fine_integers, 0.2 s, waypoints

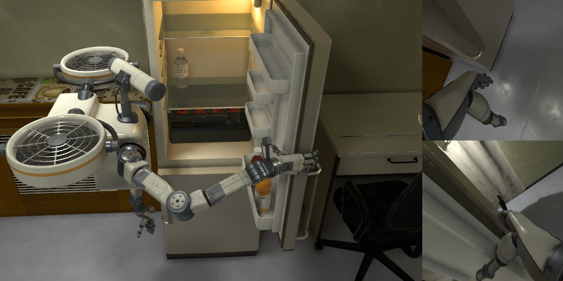R 644 -186 1192, 30 93 -21, 95 -31 0, 96, tips 15 -25 116, 21 121 115, 4 119 118, -13 120 113, -28 117 93. L 15 158 414, -20 -47 -86, -56 -67 49, 88, tips 15 4 124, 21 -98 125, 4 -98 125, -12 -98 122, -28 -98 105. Camera 294 -1293 2011, 4 82 -57, 100 -5 0
64430,-18578,119242,-16164,-11714,-13033,9600,1515,-2508,11558,2093,12106,11498,390,11880,11755,-1253,12017,11327,-2840,11660,9274,1543,15763,41356,24702,-8369,-508,8753,1539,444,12394,2078,-9803,12504,417,-9816,12482,-1237,-9821,12174,-2767,-9829,10546

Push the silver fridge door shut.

59346,-19246,119312,-15710,-12317,-12382,9600,1514,-2566,11474,2093,11806,11698,388,11881,11745,-1260,12014,11332,-2845,11570,9271,1539,15762,41352,24699,-8370,-504,8821,1534,470,12419,2074,-9807,12501,420,-9819,12478,-1234,-9838,12172,-2838,-9807,10552
